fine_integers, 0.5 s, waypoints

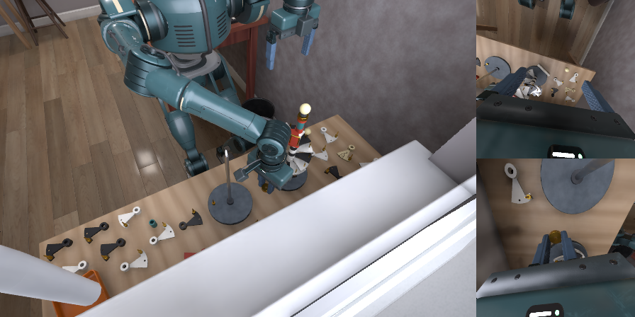R 600 -75 75, 1 0 -100, -97 -23 -1, 22. L 400 116 299, 0 0 -100, 0 100 0, 110. Base. Camera 833 -307 677, -49 29 -82, 53 85 -1
60039,-7507,7540,-24552,19448,-128,2183,40045,11639,29884,-28,31415,-7,11000,0,0,0

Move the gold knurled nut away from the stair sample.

54715,-10547,16233,-26321,17153,-56,0,40028,11637,29894,-28,31411,-5,11000,-18,-22,-1
